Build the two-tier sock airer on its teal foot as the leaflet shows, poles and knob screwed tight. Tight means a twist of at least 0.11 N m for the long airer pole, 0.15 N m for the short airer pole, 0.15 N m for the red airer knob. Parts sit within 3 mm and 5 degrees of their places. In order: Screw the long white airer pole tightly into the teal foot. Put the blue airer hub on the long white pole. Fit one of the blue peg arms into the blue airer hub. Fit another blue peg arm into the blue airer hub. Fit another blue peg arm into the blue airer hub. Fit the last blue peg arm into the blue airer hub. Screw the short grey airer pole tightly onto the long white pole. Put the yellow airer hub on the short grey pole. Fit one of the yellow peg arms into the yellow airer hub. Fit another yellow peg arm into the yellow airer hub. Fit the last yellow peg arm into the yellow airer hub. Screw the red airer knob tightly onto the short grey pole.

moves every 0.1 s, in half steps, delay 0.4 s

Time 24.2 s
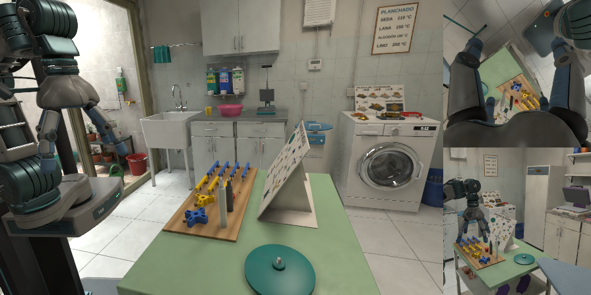C517 R419534367500600500507500600160t500407658i593500658m500593658r407500658e354492387

hold
R500494500
R500480500e500482500
R500464500e500464500
R500452500e502454500
R500448500e504456500
R500452500e502458500
R500462500e500458500
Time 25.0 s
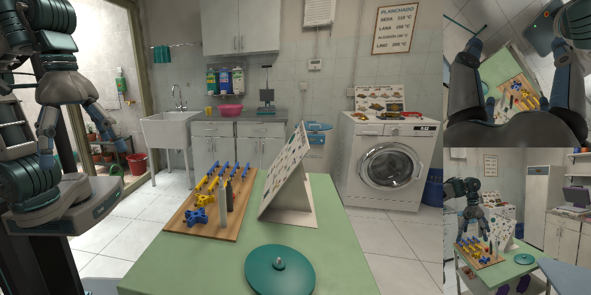C517 R419530367500600500507500600160t500407658i593500658m500593658r407500658e354488387

R500474500e494458501
hold
hold
hold
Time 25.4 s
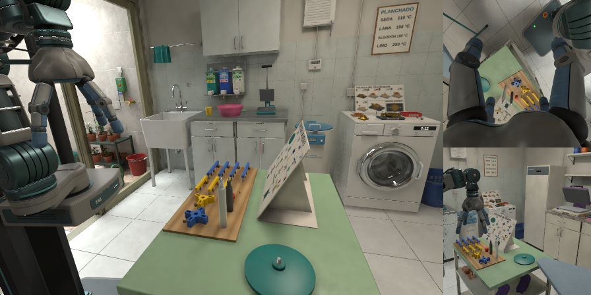C517 R419520367500600500507500600160t500407658i593500658m500593658r407500658e354479387

hold
R500498500
B502500498
B512500489
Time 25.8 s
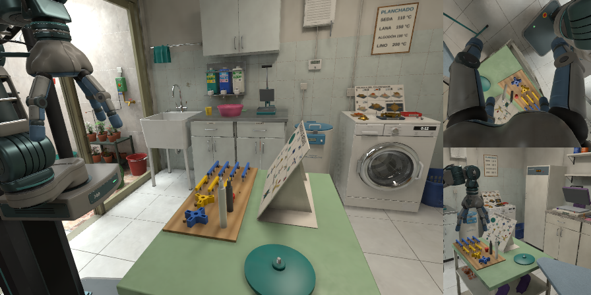C517 R419518367500600500507500600160t500407658i593500658m500593658r407500658e354476388

B527499474
B541498460
B549498453
B550498454
B543498459
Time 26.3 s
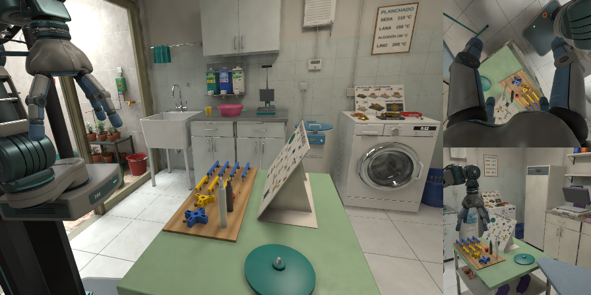C517 R421518365500600500509500600160t500407658i593500658m500593658r407500658e358476387

B531499470
B516500487
hold
hold
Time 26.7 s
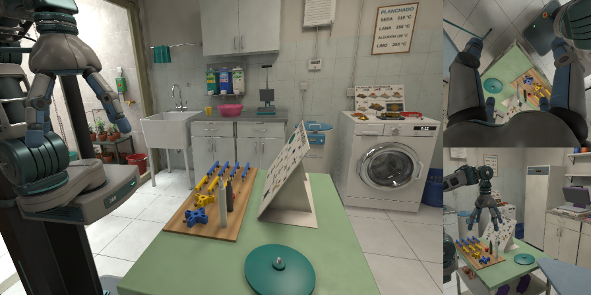C517 R433518352500600500523500597160t500407658i593500658m500593658r407500658e373476382

hold
hold
hold
hold
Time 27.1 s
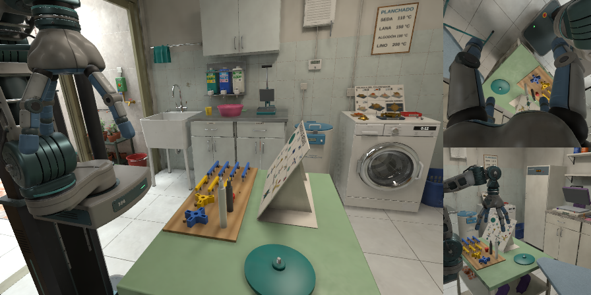C517 R436518348500600500526500596160t500407658i593500658m500593658r407500658e376476381

R511494509500496500500t500505500i495500500m500495500r505500500
R524492522500490500500t500511500i489500500m500489500r511500500
R542504538500480500500t500512500i488500500m500489500r511500500
R555520549500474500500t500511500i489500500m500489500r511500500
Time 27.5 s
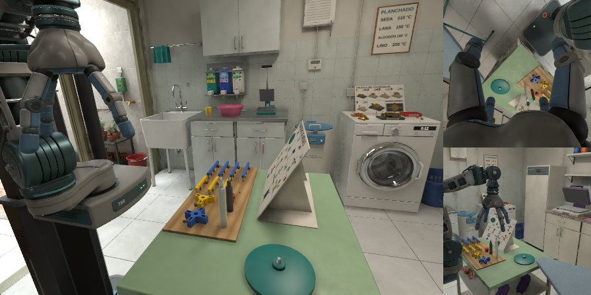C517 R436518348500600500526500596160t500407658i593500658m500593658r407500658e376476381

R570538562500470500500t500511500i489500500m500489500r511500500
R581550571500470500500t500502500i497500500m500497500r503500500
R586558576502470500500t500510501i484500502m500484502r516500502
R586562578502468500500t500508500i492500500m500493500r507500500
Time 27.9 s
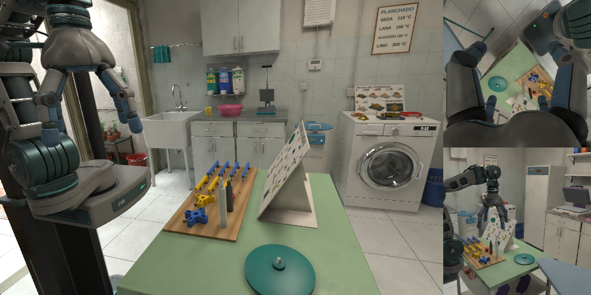C517 R442519353500600500516500599146t500418658i583500658m500583658r417500658e379476379

R586564576500468498500t500510499i491500499m500491499r509500499
R586562576500468498500t500509499i494500498m500494498r506500498
R584562576500470498500t500511500i491500499m500491499r509500499
R581562573502470498500t500512500i489500500m500489500r511500500
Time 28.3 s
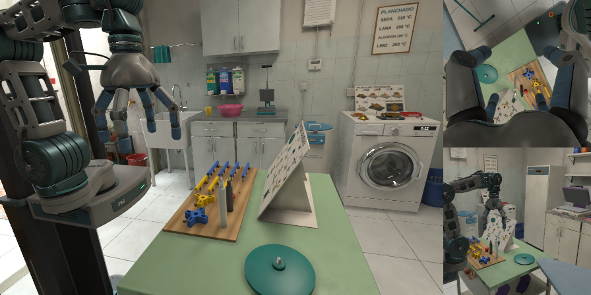C517 R459529368499600500494500600125t500427658i572500659m500572659r428500659e390475377

R574560565502468498500t500512500i488500500m500488500r512500500
R566556556502468498500t500512500i488500500m500488500r512500500
R555552547500470498500t500512500i488500500m500488500r512500500
R544550538500470498500t500512500i488500500m500488500r512500500
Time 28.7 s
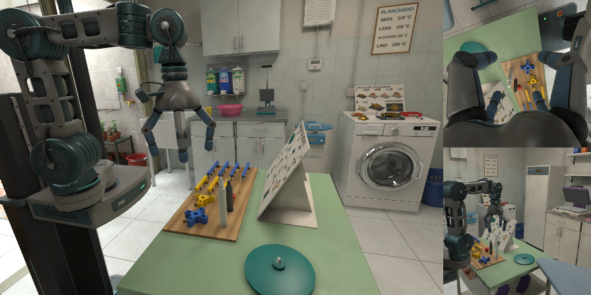C517 R476543385499600499472500596103t500440658i562500657m500562657r438500657e407475379

R535544529502470498500t500513500i488500500m500488500r512500500
R526538520502472498500t500512500i487500500m500487500r513500500
R515530511500480498500t500506500i488500500m500487500r513500500
R507522505500488498500t500505500i494500500m500494500r506500500
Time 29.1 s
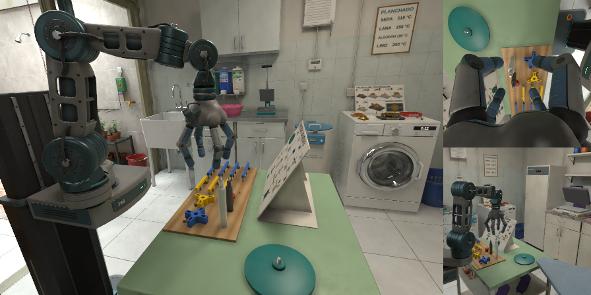C517 R489555396499600500450500587075t500455658i548500658m500549658r451500658e422476384

R502512502500494498500t500502500i495500500m500494500r506500500
R500506500t500506498i494500498m500494498r506500498
Rt500501500i498500500m500497500r503500500
hold
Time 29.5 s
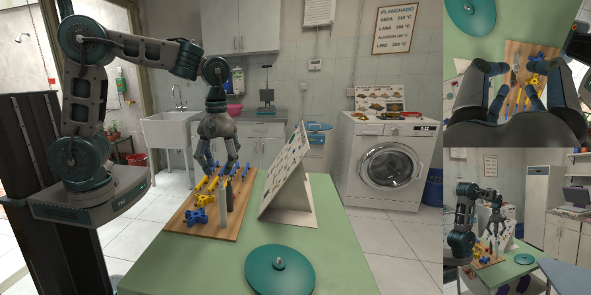C517 R494562400499600500436500577048t500467658i534500658m500534658r466500658e427478385

Rt500498501
Rm500501500r499500500
R500502500
R502518500
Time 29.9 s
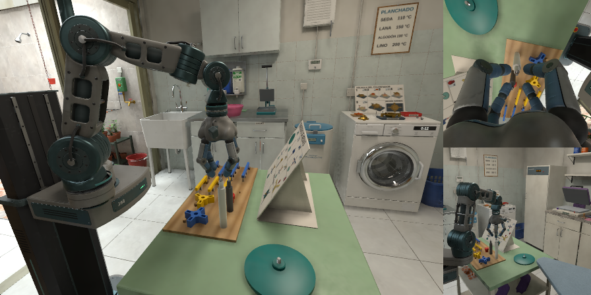C517 R494564400500600500435500576041t500470658i531500658m500530658r470500658e427478385

R502540500
R502558500
R500566500
R500562500
R500552500
R500538500
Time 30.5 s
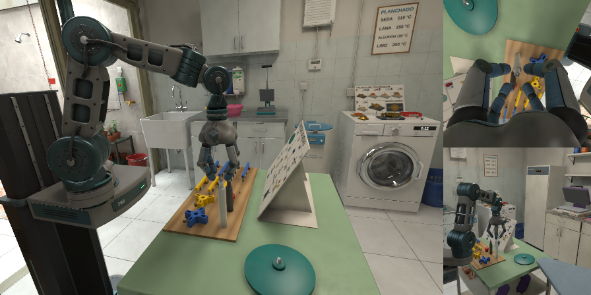C517 R495569400500600500435500576042t500470658i531500658m500531657r469500657e429479386

R500526500t500506500i494500500m500494500r506500500
R500512500t500513500i488500500m500488500r512500500
R498504500t500513500i487500500m500488500r512500500
Rt500506500i489500500m500489500r511500500
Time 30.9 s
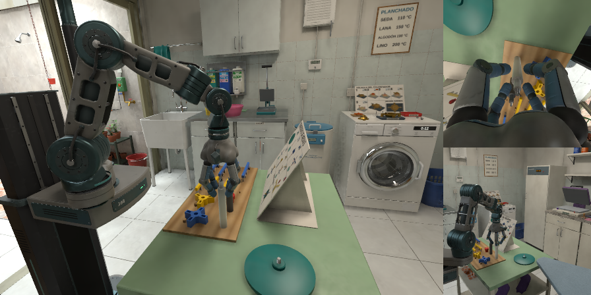C517 R495582400500600500435500576042t500470658i531500658m500531657r469500657e434480387

R500500500t500503500m500495500r505500500
Rt500505497i495500497m500495497r505500497
Rt500511494i487500492m500486492r514500492
Rt500515491i480500487m500478487r522500487
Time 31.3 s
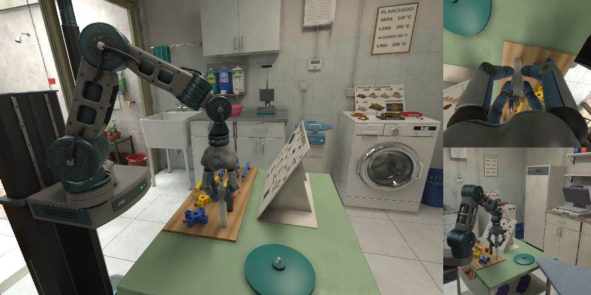C517 R494584400500600500435500576021t500481658i520500658m500521658r479500658e435481387

Rt500511495i485500492m500483492r516500492
Rt500511495i485500492m500483491r516500491
hold
Rr517500491
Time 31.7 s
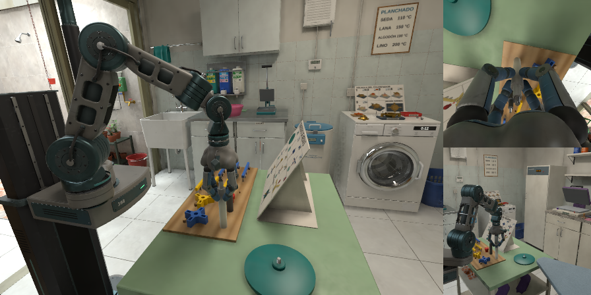C517 R494584400500600500435500576018t500483657i518500657m500520658r480500657e435481387

hold
R500496500
R502482500
R504464496
R516456478
R534456457502498500500t500512494i483500491m500481490r518500491e504508480
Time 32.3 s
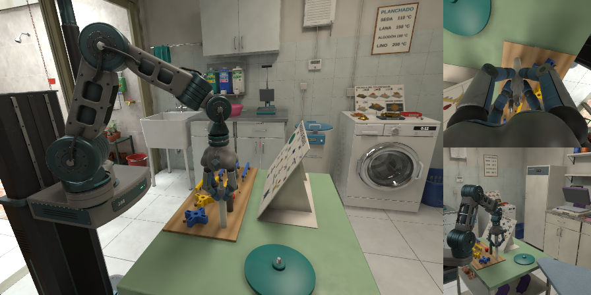C517 R494584400500600500435500576018t500483657i518500657m500520657r481500657e434481387

R554462433t500513494i481500490m500479489r520500490
R564468416500498502500t500515493i479500488m500477487r522500488
R574474409t500516492i478500487m500476486r523500487
R576480406
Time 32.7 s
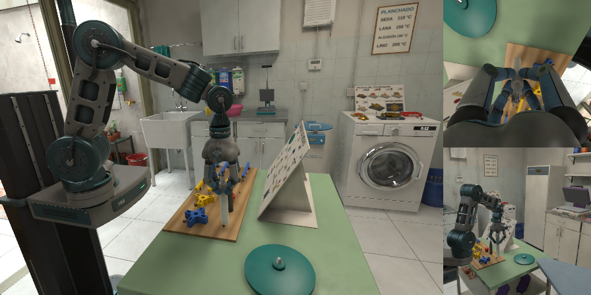C517 R498576396500600500434500575018t500483657i518500657m500520657r481500657e433481385

R570486409500498498500
R563492418
R556498430
R549504441498498498500
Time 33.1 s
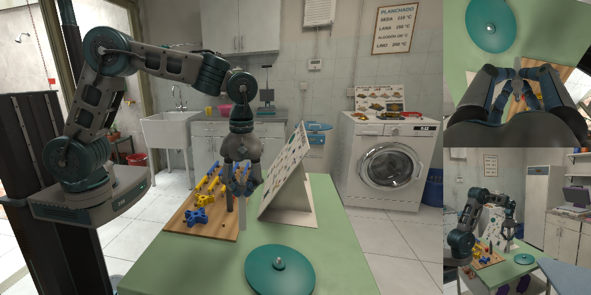C517 R513570377499600501433499575017t500483657i518500657m500519657r481500657e444486379

R538512454
R527518467
R516522480
R507520491
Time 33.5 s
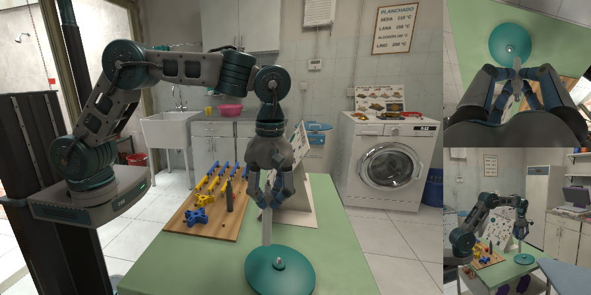C517 R525569361499600501432499574017t500483657i518500657m500519657r481500657e455493374

R502512500
R500504502500498500500
R500500500
hold
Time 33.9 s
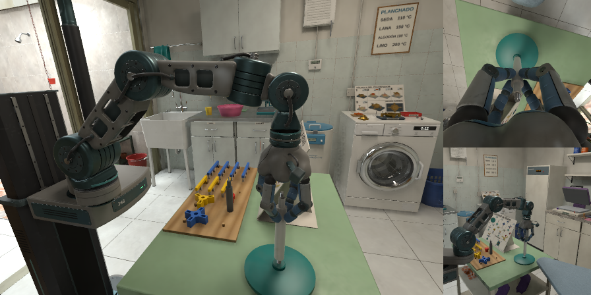C517 R529574356500600501432499573017t500483657i518500657m500519657r481500657e460497372

hold
hold
R499502506498474498500
R497504510498450498500
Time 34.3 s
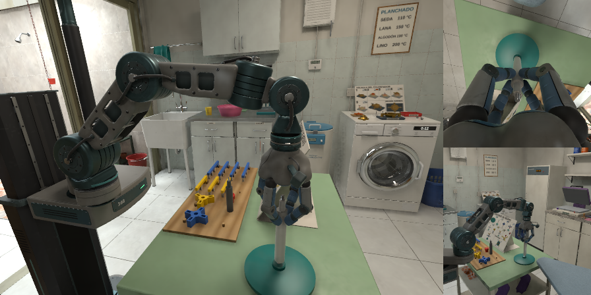C517 R529574356499600501431499573017t500483657i518500657m500519657r481500657e460497372

R495506509500460498500
R498510504500484500500
R500514500t500515492i479500488m499475485
R500518500m499475485
R500524496m499476486r524500487
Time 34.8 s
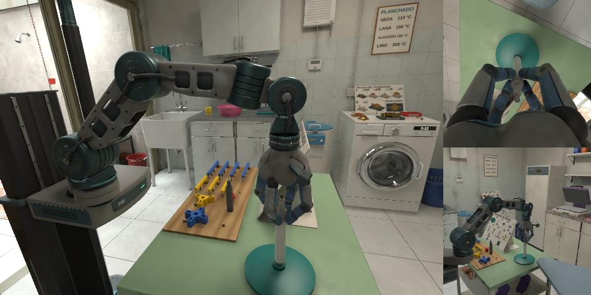C517 R529574358501600500417501556017t500483657i517500657m500519657r481500657e459497373

R499530494
Rt500516492i478500487m500477487r523500487
R500530500
hold
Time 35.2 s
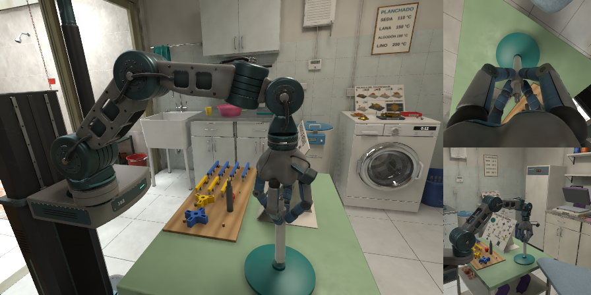C517 R529574358502600499415502553017t500483657i517500656m500519657r481500657e459497373

hold
R498508500
R498490500
R500488500
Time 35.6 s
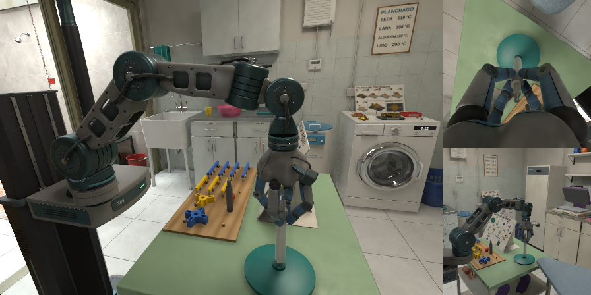C517 R529575357502600499415502553017t500483657i517500656m500519657r481500657e459497372

R498490498
hold
hold
hold
R500498502
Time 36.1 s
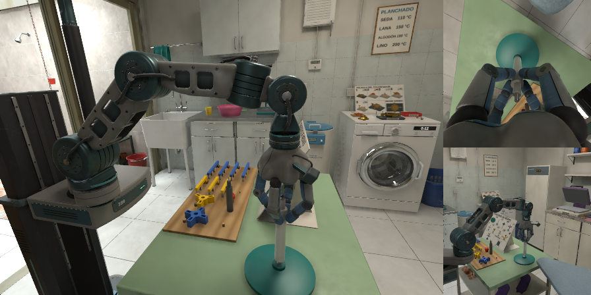C517 R529573357501600500415501553017t500483657i517500656m500519657r481500657e459497372

R502498502
R502498502
hold
hold
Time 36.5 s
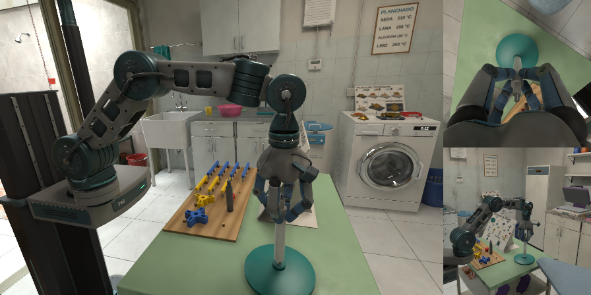C517 R529573357500600500416501554017t500483657i517500656m500519657r481500657e459497372

R500502504
R502506504
R502510504
R500512500
R498514498
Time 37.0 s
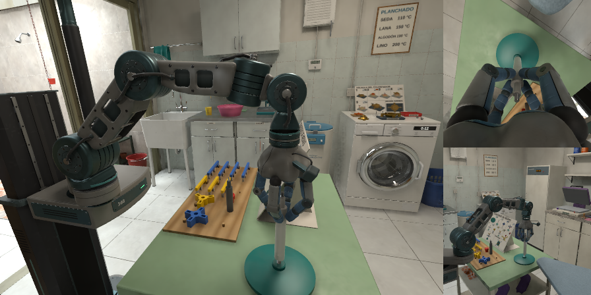C517 R529573357500600500416501554017t500483657i517500656m500519657r481500657e459497373

R498512496502500500500
R498508498
hold
hold
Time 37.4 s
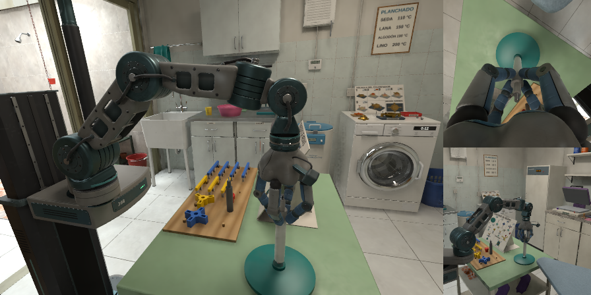C517 R529576358500600500416500554017t500483657i517500656m500519657r481500657e460497373

R502500500500544500500t500520489i471500483m500470482r529500482
R502502500500586500500t500521488i470500481m500468480r531500480e504500502
R502502500500604500500
R502500500500608500500
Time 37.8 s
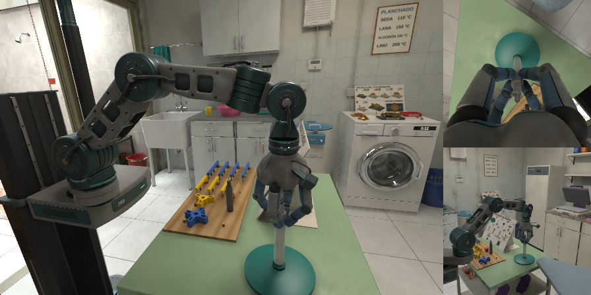C517 R529576358500600501416500554017t500483657i517500656m500520657r481500657e460498372

R502502500500608502500
R502502500500608502500
R504500500500606500500
R504500500500606500500
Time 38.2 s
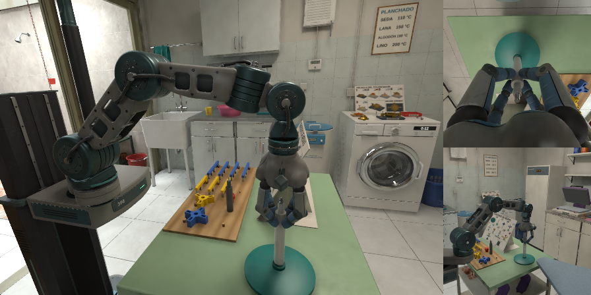C517 R529577358500600500469500595017t500483657i517500656m500519657r481500657e460496373

R504502500500608500500e502500502
R504502500500608500500
R506500497500606500500
R506502497500606500500
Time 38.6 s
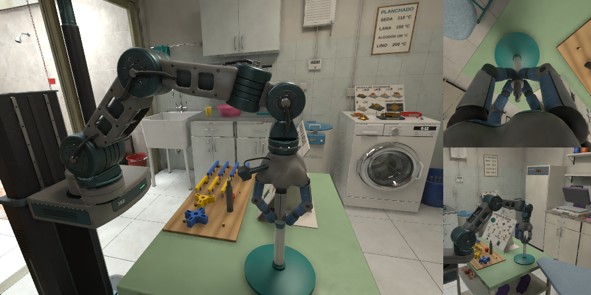C517 R529577358500600500545500589017t500483657i517500657m500519657r481500657e461495374

R506502495500608500500
R506500495500608498500
R506500495500608498500
R504500496500608500500
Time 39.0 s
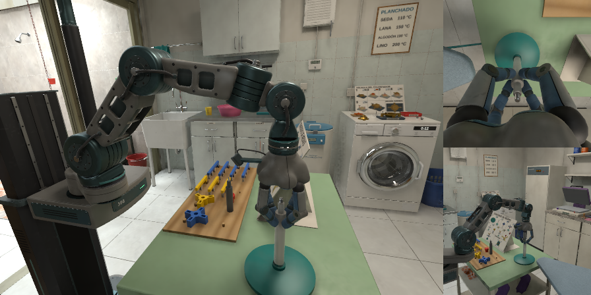C517 R529577358499600500595500532017t500483657i517500657m500519657r481500657e461494375

R504500496500608500500
R504500496500608500500
R503500494500608498500e502498502
R503502494500608500500
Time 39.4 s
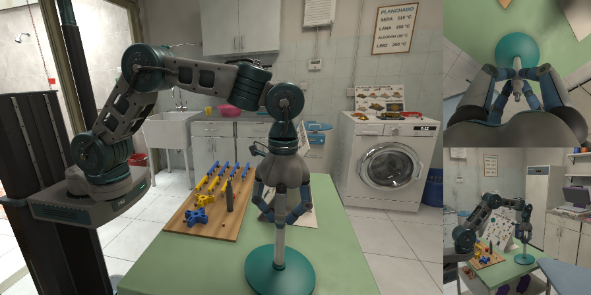C517 R529577358500600500590501456017t500483657i517500657m500519657r481500657e462493377

R503500494500608500500
R501500494498608500500
R501502494498608500500
R501500494500608500500
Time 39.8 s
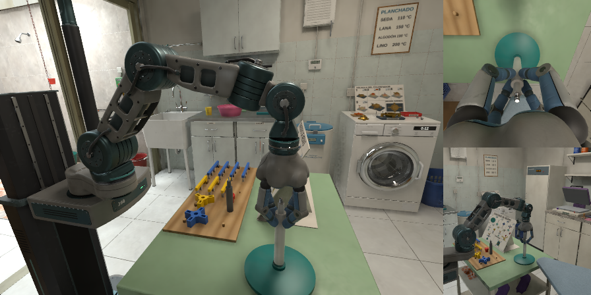C517 R529577358500600501533501406017t500483657i517500656m500519657r481500657e463492379

R501500494500608498500
R500502496498608500500
R500500496498608500500
R500500496500606500500e502500504
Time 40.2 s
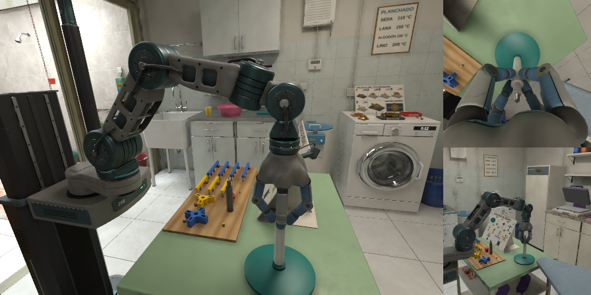C517 R529577358499600501457500410017t500483657i517500656m500519657r481500657e464492381

R500500496500606500500
R500502498500600500500
R500500498498564500500
hold
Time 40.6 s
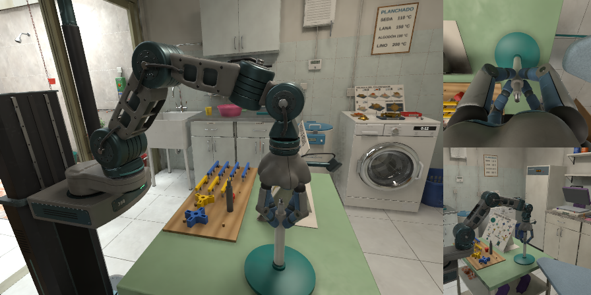C517 R529577358500600500406500467017t500483657i517500656m500519657r481500657e465491383

R502500500500504500500
hold
hold
R500500500500492500500t500516491i477500486m500476486r523500486
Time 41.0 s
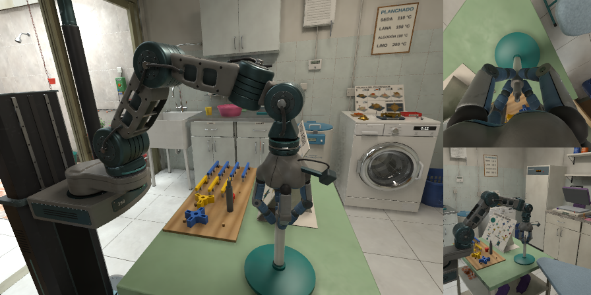C517 R529577358500600500401500514017t500483657i517500656m500519657r481500657e465491384

R500500500500486500500t500505497i492500496m500491496r508500496
R500498500500474500500t500499500i501500500m500501500r499500500
R500498500500460500500t500497500i503500500m500503500r497500500
R500500500500430500500t500495500i505500500m500505500r495500500
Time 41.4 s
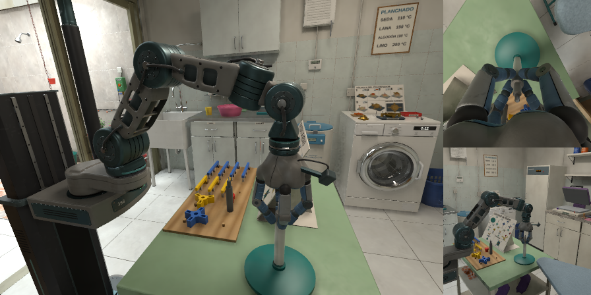C517 R529577358500600500401500513017t500483657i517500656m500519657r481500657e465491384

R500500500500402500500t500491500i508500500m500508500r492500500
R500500500500386500500m500506500r492500500
R500500498500384500500m500503500r497500500
R498500500500384500500
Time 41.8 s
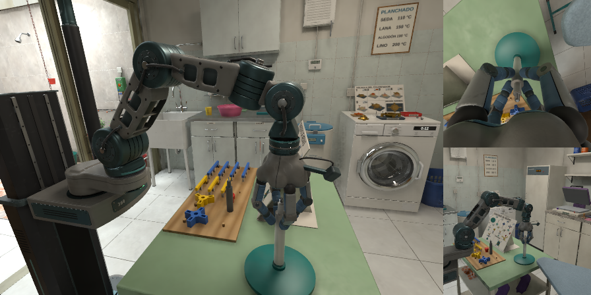C517 R529577358500600500402500481024t500480657i520500657m500523657r478500657e465491383

R500500500500386500500
R500500500500386500500
R500500498502384500500e492504481
R500500498502384500500
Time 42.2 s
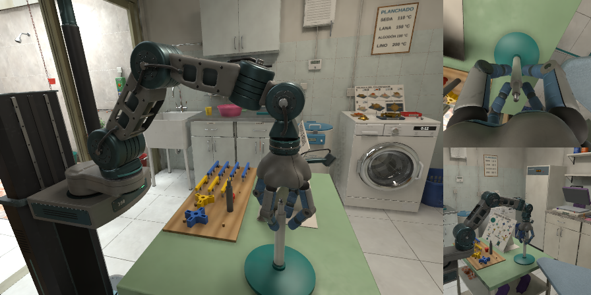C517 R529577358500600500449500414037t500472657i527500657m500528657r472500657e464492382

R498500498500386500500
R500500502500386500500
R500500502500384500500
R500500498500384500500
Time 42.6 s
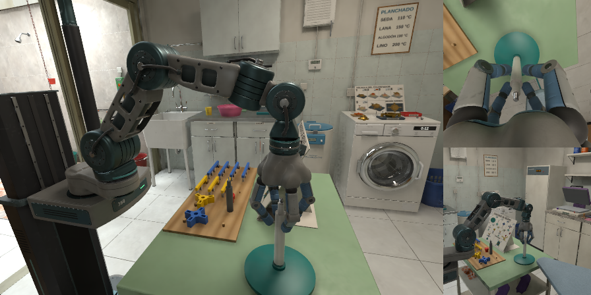C517 R529577357500600500531500405037t500472657i527500657m500528657r473500657e463492378

R500500498500384500500
R500500502500386500500
R500500500500386500500
R500500500500384500500
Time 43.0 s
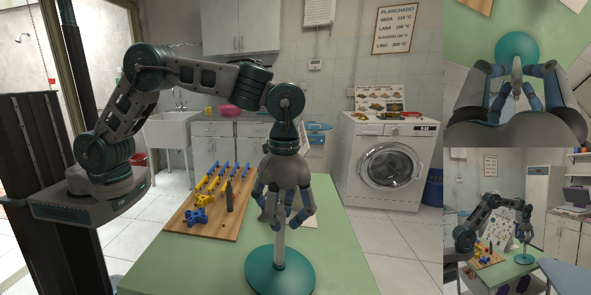C517 R529577357500600500592500460037t500472657i527500657m500528657r473500657e462493377

R500500500500384500500e495510488
R500500500500386500500
R500498500500386500500
R500500500500384500500
